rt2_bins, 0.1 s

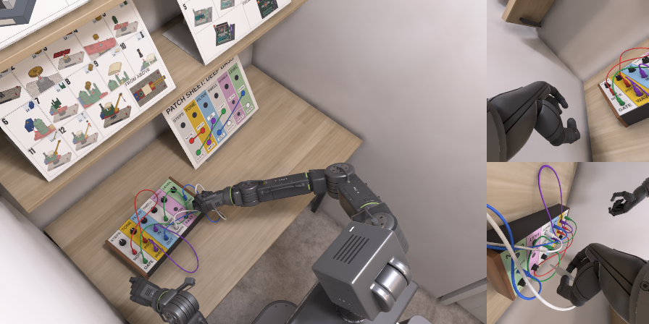R 609 -85 958, 92 6 -38, -6 100 0, 0, tips 17 29 90, 16 47 91, 5 38 52, -8 36 47, -18 35 43. L 495 243 1007, 33 9 -94, -91 -25 -34, 12, tips 14 -22 90, 14 -57 92, 5 -37 62, -8 -34 55, -18 -33 50. Base. Camera 154 285 2187, 30 -41 -86, -75 -66 6

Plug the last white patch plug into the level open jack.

0 131 128 122 128 128 128 255 128 128 128 128 128 128 128 128 128 128 128 128 128 128 128 128 128 128 128 128 128 217 128 128 128 128 128 128 128 128 128 128 128 128 128 128 128 128 128 128
